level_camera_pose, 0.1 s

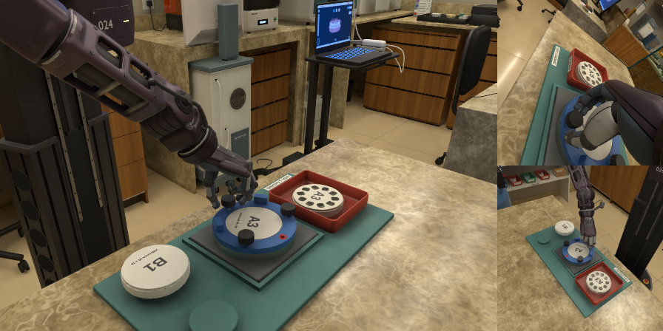R -35 360 582, -1 100 -1, 92 1 40, 32, tips 13 17 104, 20 61 105, 6 61 105, -8 34 55, -18 33 50. Base. Camera 427, 0 45 89, 100 0 0
R491590395499600499592501540032t500500500i500500500m500500500r500500500l500500500 B500500500

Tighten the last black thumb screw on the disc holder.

R491590395499600499592501539023t500504500i500492500m500496500
